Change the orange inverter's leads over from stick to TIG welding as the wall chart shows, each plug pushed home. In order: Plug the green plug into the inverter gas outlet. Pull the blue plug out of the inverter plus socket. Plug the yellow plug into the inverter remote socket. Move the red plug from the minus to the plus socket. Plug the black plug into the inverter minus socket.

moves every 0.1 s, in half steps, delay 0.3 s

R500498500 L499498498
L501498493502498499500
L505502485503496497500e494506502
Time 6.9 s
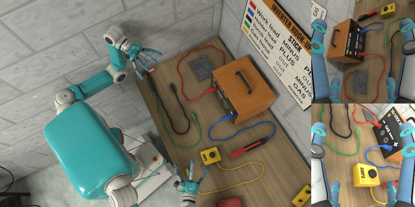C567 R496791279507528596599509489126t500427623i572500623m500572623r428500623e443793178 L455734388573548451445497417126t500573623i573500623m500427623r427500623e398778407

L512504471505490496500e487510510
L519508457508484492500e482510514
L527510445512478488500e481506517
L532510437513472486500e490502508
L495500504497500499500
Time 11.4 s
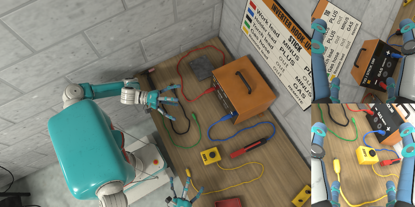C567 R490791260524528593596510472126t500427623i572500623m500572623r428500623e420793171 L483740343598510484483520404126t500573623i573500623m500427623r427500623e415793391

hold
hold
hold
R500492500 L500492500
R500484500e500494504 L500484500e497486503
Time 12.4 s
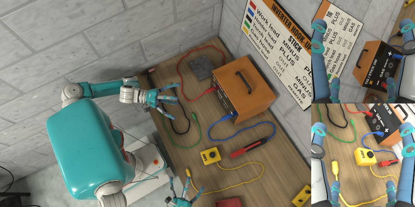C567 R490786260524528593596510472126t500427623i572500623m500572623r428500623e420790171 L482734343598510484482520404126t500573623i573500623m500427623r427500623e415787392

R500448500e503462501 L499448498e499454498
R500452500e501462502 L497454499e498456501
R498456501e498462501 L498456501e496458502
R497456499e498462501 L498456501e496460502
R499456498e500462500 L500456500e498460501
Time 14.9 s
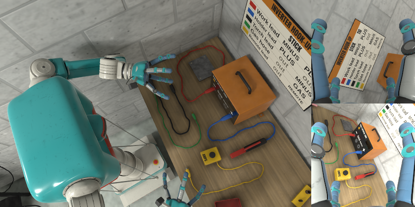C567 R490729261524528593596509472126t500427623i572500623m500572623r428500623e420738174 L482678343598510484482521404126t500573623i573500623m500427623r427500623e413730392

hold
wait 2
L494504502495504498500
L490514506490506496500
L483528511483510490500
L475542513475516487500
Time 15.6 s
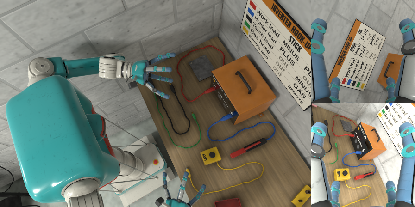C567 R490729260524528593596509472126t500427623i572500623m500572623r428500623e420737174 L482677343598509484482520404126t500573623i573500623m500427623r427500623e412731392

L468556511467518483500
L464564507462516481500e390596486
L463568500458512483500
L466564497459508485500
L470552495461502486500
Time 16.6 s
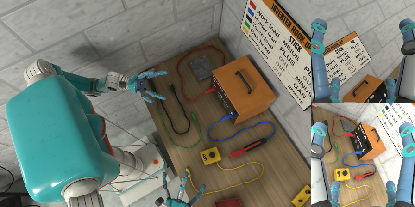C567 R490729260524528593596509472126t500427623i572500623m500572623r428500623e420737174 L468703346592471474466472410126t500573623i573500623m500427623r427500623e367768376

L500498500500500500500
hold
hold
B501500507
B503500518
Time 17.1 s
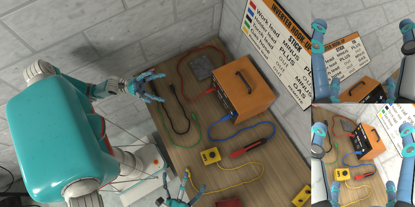C567 R490729260524528593596509472126t500427623i572500623m500572623r428500623e420737174 L467704347592468476466468412126t500573623i573500623m500427623r427500623e365768374

B505500533
R501498502 B507501546
R502498504 B509501557
L499498503 B510501564
B511502571
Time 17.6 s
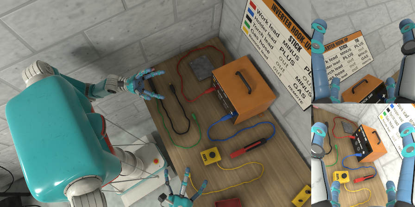C567 R494729268518528594597509478126t500427623i572500623m500572623r428500623e432737179 L465704352593468482472468410126t500573623i573500623m500427623r427500623e361768374

B512504575
R499498503 B513505576
B513505574
B512506568
L499498498 B511508559
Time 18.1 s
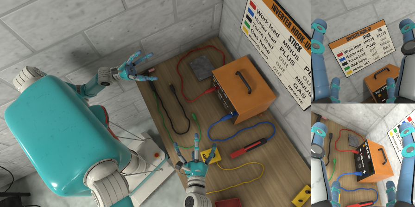C567 R503729301494528596600509503126t500427623i572500623m500572623r428500623e467737200 L454704376595468506495468405126t500573623i573500623m500427623r427500623e348768370

B509509547
B508511537
B507512530
R501498497 L502498499 B505512519
R501498497 B503513509
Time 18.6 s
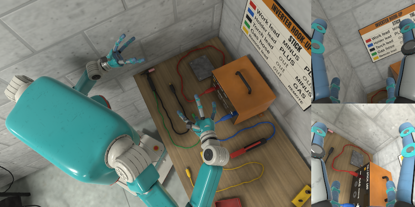C567 R505729334471528591596510527126t500427623i572500623m500572623r428500623e493737225 L439704395590468529518468407126t500573623i573500623m500427623r427500623e338768363

R500496494 L500496496
hold
hold
hold
R500506504500498494500t500503500i497500500m500497500r503500500 B500500500
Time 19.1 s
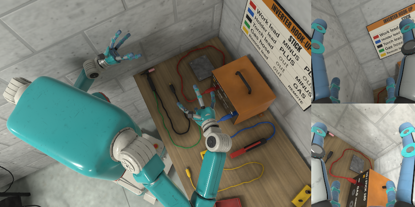C567 R505729340467528590594509531126t500427623i572500623m500572623r428500623e496737229 L437704398589468533522468408126t500573623i573500623m500427623r427500623e338768363

R496514506498496486500t500512500i489500500m500489500r511500500
R492524508497494477500i488500500m500488500r512500500
R493534514495490467500t500510499i489500499m500489499r511500499
R493546520495486457500t500507499i490500499m500490499r510500499
R491556521495484448500t500506500i489500500m500489500r511500500
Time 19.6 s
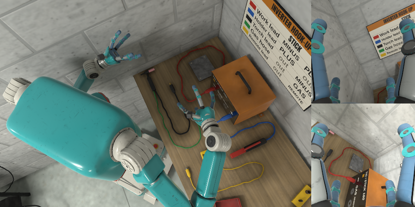C567 R504731341467531589594503534118t500435624i566500624m500566624r434500624e498737230 L437704398589468533522468408126t500573623i573500623m500427623r427500623e337768363

R490558517496482443500t500505500i488500500m500488500r512500500
R491556515497480441500t500505500i488500500m500488500r512500500
R494552516497476441500t500507500i488500500m500488500r512500500
R495550513498476442500t500508500i488500500m500488500r512500500 L502498499
R496548510499474442500t500509500i488500500m500488500r512500500
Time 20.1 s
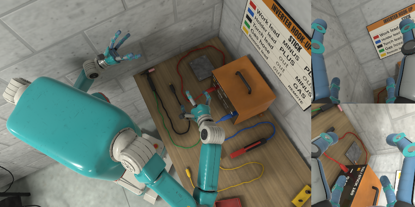C567 R502746346473549583580463548090t500446623i549500623m500549623r451500623e502736234 L437704398589468533523468408126t500573623i573500623m500427623r427500623e338768363

R496544506500472444500t500509500i488500500m500488500r512500500
R498540505500472444500t500511500i488500500m500488500r512500500
R500538504500472444500t500512500i495500500m500495500r505500500
R502534504501470445500t500512500i495500500m500495500r505500500
R501532502502468447500t500512500i496500500m500496500r504500500
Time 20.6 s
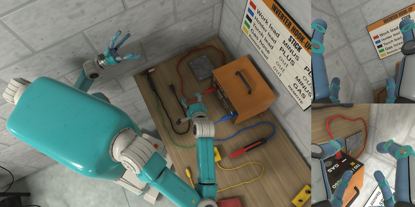C567 R501760349484562577535431563062t500458623i532500623m500532623r468500623e506735237 L437704398589468533523468408126t500573623i573500623m500427623r427500623e338768363

R501528502502466447500t500506498i487500496m500487496r513500496
R500526500502466447500t500502500i498500500m500498500r502500500
R501524502504466446500t500506498i491500497m500491497r509500497
R501522502504466448500t500516494i482500491m500482491r518500491
R500522500502464449500t500501500i499500500m500499500r501500500
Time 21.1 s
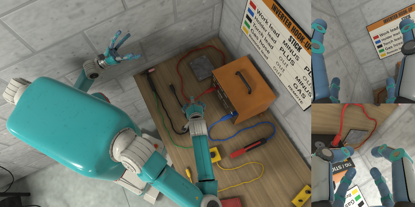C567 R501770350494566575476427564035t500473622i522500622m500522622r478500622e509732238 L437704398589468533522468408126t500573623i573500623m500427623r427500623e338768363

R500520500502464449500t500496502i509500503m500509503r491500503
R498518501504462448500t500492504
R498516501505462450500i509500503m500509503r491500503
R498514501505462450500
R499514503505462450500 L497498499
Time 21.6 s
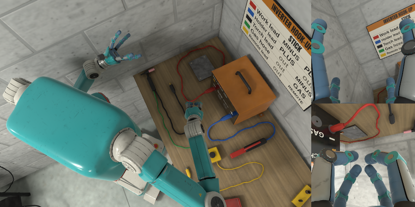C567 R502777350501565576425450544029t500477622i519500621m500519621r481500621e512729240 L437704398589468533522468408126t500573623i573500623m500427623r427500623e338768363

R497516503506462452500
R496516502506460452500
R496514502505460450500
R496514502505460450500
R496514502506460452500
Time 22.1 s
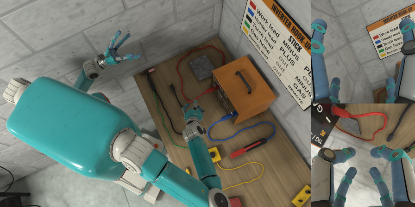C567 R501782351501560580401492508036t500475623i524500623m500524623r476500623e516726242 L437704398589468533522468408126t500573623i573500623m500427623r427500623e338768363

R496516500504460453500
R494516500504460453500
R494516502507460454500
R495518504507460454500
R495520504506460452500
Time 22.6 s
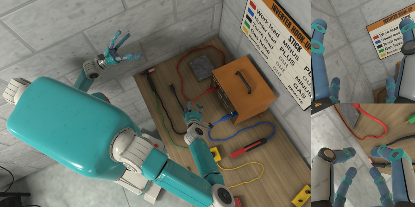C567 R500786351497557582412538471036t500475623i524500623m500524623r476500623e519724245 L437704398589468533522468408126t500573623i573500623m500427623r427500623e338768363

R495520504506458452500
R495520504507458454500
R498522505507458454500
R498524505507458454500
R500526506507458454500
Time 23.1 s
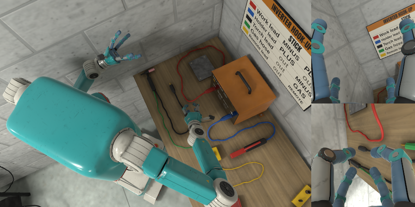C567 R498792352488555583455571447036t500475623i524500623m500524623r476500623e521724250 L437704398589468533522468408126t500573623i573500623m500427623r427500623e338768363

R500526506505458455500
R500528506504458453500
R505528507506458452500
R507530506505458455500
R506530504503458455500
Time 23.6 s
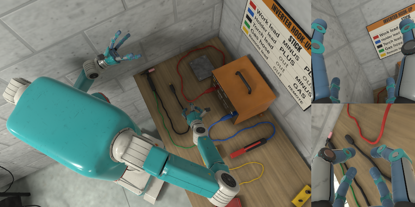C567 R498800354479557580513582445036t500475623i524500623m500524623r476500623e524725258 L437704398589468533522468408126t500573623i573500623m500427623r427500623e338768363

R509528501503458455500
R509528496502460458500
R508526494501466465500
R507520495499474472500
R507512495500480478500
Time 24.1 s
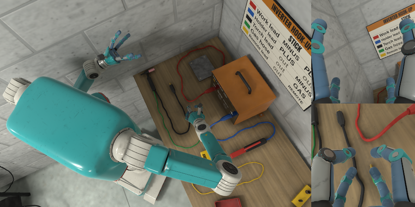C567 R500809355474564572566567465036t500475623i524500623m500524623r475500623e527724266 L437704398589468533522468408126t500573623i573500623m500427623r427500623e338768363

R505506496501488487500
R503502497500494494500
R499500498
hold
hold
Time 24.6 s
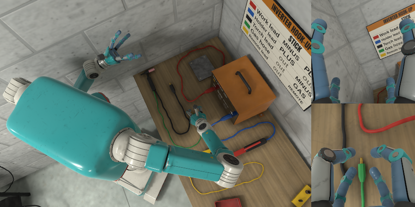C567 R501814353474569567584551480036t500475623i524500623m500524623r475500623e528723271 L437704398589468533522468408126t500573623i573500623m500427623r427500623e338768363

hold
hold
R499496498
R499494498
hold
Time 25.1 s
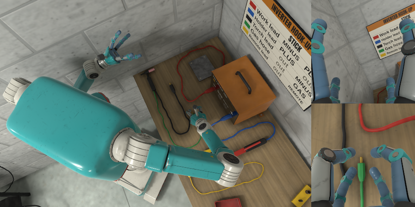C567 R502814353474570567584551480036t500475623i524500623m500524623r475500623e529723271 L437704398589468533522468408126t500573623i573500623m500427623r427500623e338768363

hold
hold
R498504496500498500500
R500514494500496500500
R499522492500496500500
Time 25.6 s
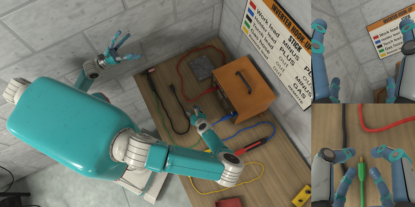C567 R502814353474570567584551480036t500475623i524500623m500524623r475500623e529722271 L437704398589468533522468408126t500573623i573500623m500427623r427500623e338768363

R501526491500496500500
R500526494500496500500
R498522496
R499516498
R501508497
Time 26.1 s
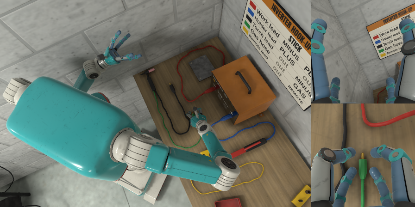C567 R501819351471570566584551483036t500475623i524500623m500524623r475500623e524731267 L437704398589468533522468408126t500573623i573500623m500427623r427500623e338768363

R499506498 L500498500
Rm500502501r497500501
Rt500504500i496500500m500498501r501500501
Rt500505500i495500500m500497501r502500501
Rt500505500i495500500m500497501r502500501
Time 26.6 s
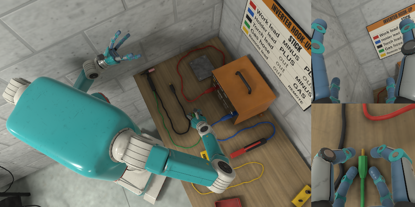C567 R502822351471569566585551484034t500475623i524500623m500522622r478500622e522733266 L437704398589468533522468408126t500573623i573500623m500427623r427500623e338768363

Rt500505500i495500500m500497501r503500501
Rt500505500i495500500m500501501r498500501
Rt500505500i495500500
Rt500505500i495500500m500502500
Rt500505500i495500500
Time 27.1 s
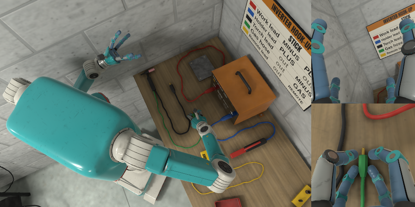C567 R502822351471570566585551484023t500482623i519500623m500518623r482500623e522733266 L437704398589468533522468408126t500573623i573500623m500427623r427500623e338768363

Rt500505500i494500500
Rt500505500i494500500
Rt500505500i494500500
Rt500505500i494500500
Rt500505500i494500500
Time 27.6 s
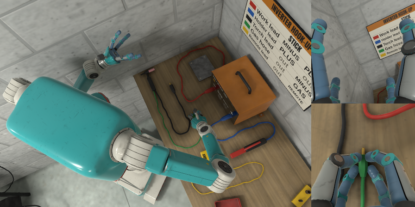C567 R502822351471570566585551484016t500489623i512500624m500518622r482500622e522733266 L437704398589468533522468408126t500573623i573500623m500427623r427500623e338768363

Rt500505497i491500495m500494498r505500498
Rt500516488i475500481m500477487r522500488
Rt500526478i464500464m500465473r535500474
Rt500527476i462500459m500463469r537500470
Rm500465471
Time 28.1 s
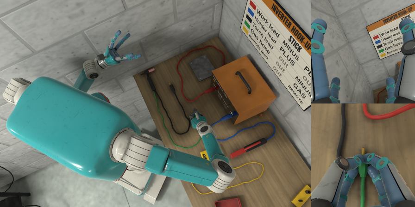C567 R501822351471569566585551484011t500493624i507500624m500518622r482500622e522733266 L437704398589468533522468408126t500573623i573500623m500427623r427500623e338768363

Ri463500461r535500471
hold
Rt500524479
hold
R498496496
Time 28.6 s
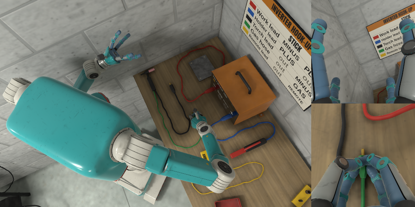C567 R501822352471569566585551484005t500497621i506500623m500515621r485500621e522734266 L437704398589468533522468408126t500573623i573500623m500427623r427500623e338768363

R498488496
R502476499500504500500t500522481i465500465m500467474r533500474
R502464504502512499500t500517488i471500475m500474483r526500483
R502456506502522499500
R506450508503532501500e534438534
R511448511503544501500e522454526
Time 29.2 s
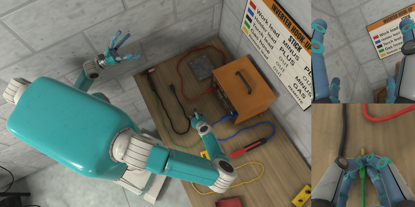C567 R502819351473569567584551482005t500497620i506500623m500515621r485500621e526728267 L437704398589468533522468408126t500573623i573500623m500427623r427500623e338768363

R513450510504554498500e513470521
R515452511504558498500
R517456515504558498500
R519464520504558498500
R523474525504558498500
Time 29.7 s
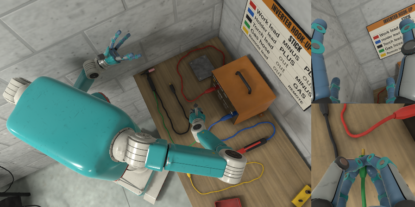C567 R505806355501567574571551452005t500497621i506500623m500515621r485500621e531716274 L437704398589468533522468408126t500573623i573500623m500427623r427500623e337768363

R529486527504558498500t500519485i468500471m500471479r529500479
R532498530504558498500t500518486i470500473m500472481r528500481
R533508532504558498500
R531516533506556498500t500520484i467500469m500469477r531500477
R529524529506554498500t500522481i464500464m500466473r534500473
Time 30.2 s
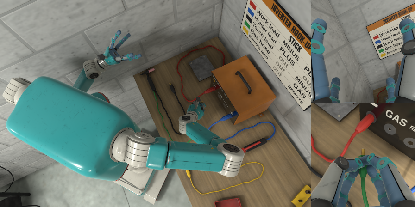C567 R513799361541565564537552423005t500497621i506500623m500515621r485500621e529725283 L437704398589468533522468408126t500573623i573500623m500427623r427500623e337768363

R528528525504548498500t500523479i463500461m500465470r535500470
R523526519502536499500
R521522513502526499500
R515514509503514501500t500521482i465500465m500467474r533500474
R509508505500504500500t500516487i471500475m500474482r526500482
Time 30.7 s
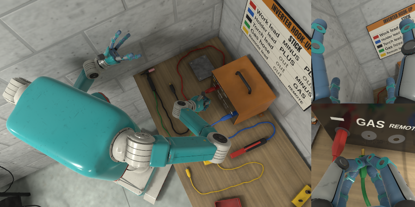C567 R522806369568562539497555417005t500497620i506500623m500515621r485500621e519738295 L437704398589468533522468408126t500573623i573500623m500427623r427500623e337768363

R505502502t500516488m500474483r526500483
R502498499500500500500
hold
hold
R507498501
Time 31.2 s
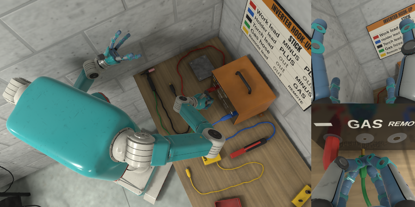C567 R525809370572562533490556418005t500497620i506500623m500515621r485500621e517740298 L437704398589468533522468408126t500573623i573500623m500427623r427500623e337768363

R516498502
R519496503
R517496504501500497500
R515496505
R511496506
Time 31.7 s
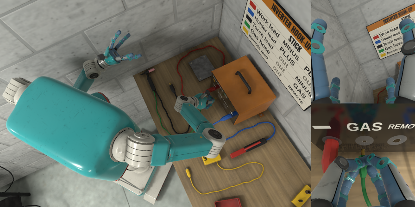C567 R528809371572562533490556418005t500497620i506500623m500515621r485500621e518739298 L437704398589468533522468408126t500573623i573500623m500427623r427500623e337768363

R513496505
R510498504
R508496503t500519486i468500471m500471479r529500479
Rt500521483i465500466m500468475r532500475
Rt500523479i463500461m500465470r535500470
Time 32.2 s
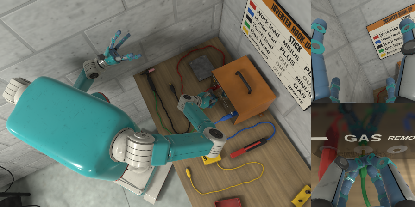C567 R531809372572561533490556418005t500497620i506500623m500515621r485500621e519739298 L437704398589468533522468408126t500573623i573500623m500427623r427500623e337768363

Rm500465471
R507498501t500523480
R510498504
R516498506
R518498507
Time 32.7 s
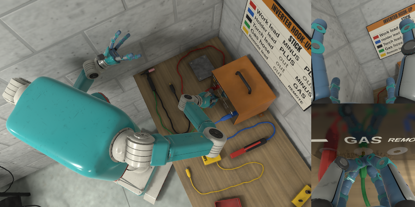C567 R531809372572561533490556418005t500498620i506500623m500515621r485500621e519739298 L437704398589468533522468408126t500573623i573500623m500427623r427500623e337768363

R521498509
R526498511
R530498514
hold
R522498510502500499500m500464470r535500471
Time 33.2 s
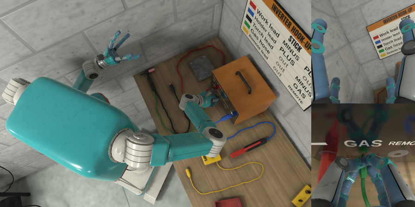C567 R533809373572561533490556418005t500498620i506500623m500515621r485500621e519738299 L436704398589468533522468408126t500573623i573500623m500427623r427500623e337768363

hold
hold
R519498509t500513491i478500484m500479488r520500488
R516498508t500501500i499500500m500499500r501500500
R513498505t500498500i501500500m500501500r499500500
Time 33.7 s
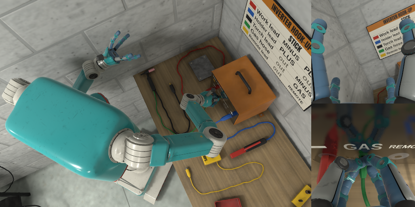C567 R534809373571562533490556418005t500498620i506500623m500515621r485500621e519738299 L436704397589468533522468408126t500573623i573500623m500427623r427500623e337768363

R507496501t500497500i502500500m500502500r497500500
R499498498t500496500i503500499m500502500r497500500
R496498495t500489500i511500499m500507500r492500500
R493496494t500483502i517500500m500515501r484500501
R491494495t500484502m500515501r487500501
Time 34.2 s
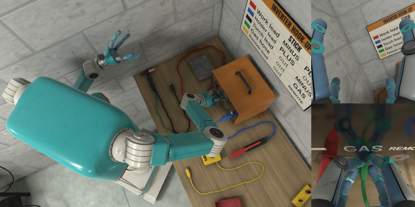C567 R534809373572561533490556418011t500494621i508500623m500519622r482500621e519738299 L437704398589468533522468408126t500573623i573500623m500427623r427500623e337768363

R491490495t500489502m500507501r494500501
R489486494m500499500r501500501
R485476491m500494500r505500500
R479468487t500499500m500494500r505500500
R479462476
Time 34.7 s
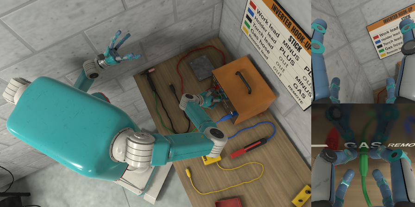C567 R532808372572561534490556418043t500476623i525500623m500532623r469500623e520738298 L437704398589468533522468408126t500573623i573500623m500427623r427500623e337768363

R484458461498500501500t500495500i504500500m500502500r498500500
R498462444497500503500
R512474430496500506500i504500500
R522492419497500508500m500502500
R528506417497500508500
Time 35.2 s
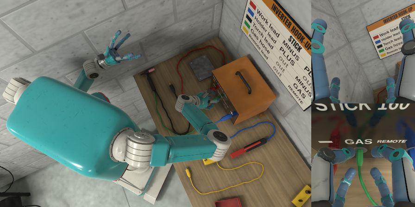C567 R528799366571562533490556418042t500473623i527500623m500527623r473500623e524732291 L437704398589468533522468408126t500573623i573500623m500427623r427500623e337768363

R525516426498498505500
R521520441498498505500
R514516461
R509512479
R502506490
